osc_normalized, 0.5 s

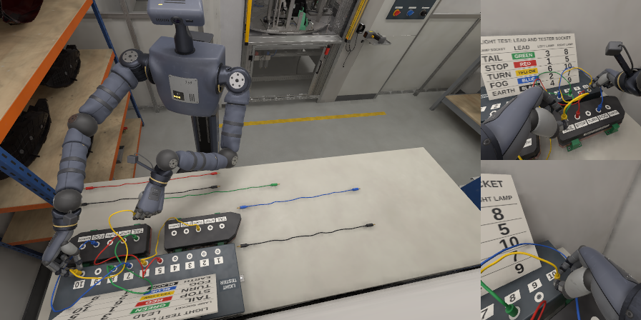R 819 -150 126, 36 49 -80, 86 -50 8, 1, tips 14 36 124, 16 59 126, 7 45 63, -10 43 56, -22 42 51. L 627 -22 183, 27 -54 -80, -94 -34 -8, 2, tips 14 -35 125, 16 -58 126, 6 -45 63, -10 -43 56, -22 -42 51. Base. Camera 866 344 908, -60 -6 -79, -18 98 6

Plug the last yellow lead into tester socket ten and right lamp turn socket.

[-0.002, -0.001, -0.028, 0.000, 0.000, 0.000, 0.99, -0.001, 0.025, -0.010, 0.001, -0.024, -0.010, 0.000, 0.000, 0.006, -0.005, 0.001, 0.008, 0.000, 0.000, 0.000, 0.000, 0.000, 0.000, 0.000, 0.000, 0.000, 1.00, -0.010, -0.005, -0.004, 0.000, 0.000, 0.000, 0.000, 0.000, 0.000, 0.000, 0.000, 0.000, 0.000, 0.000, 0.000, 0.000, 0.000, 0.000]
